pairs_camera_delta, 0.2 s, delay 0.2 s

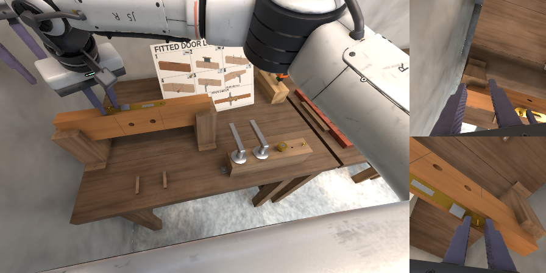R -269 -84 430, -26 35 90, -75 52 -41, 24. L -416 -158 395, 0 60 80, 80 -48 36, 38. Base. Head -10 53. Camera 519, 0 -60 -80

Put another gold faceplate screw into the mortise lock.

R: position x=+5 y=-11 z=-16 rotation rx=+0.0 ry=+0.1 rz=+0.2 grip=-1 | L: position x=+0 y=+0 z=+0 | base forward=+0 left=+0 turn_left=+0.0
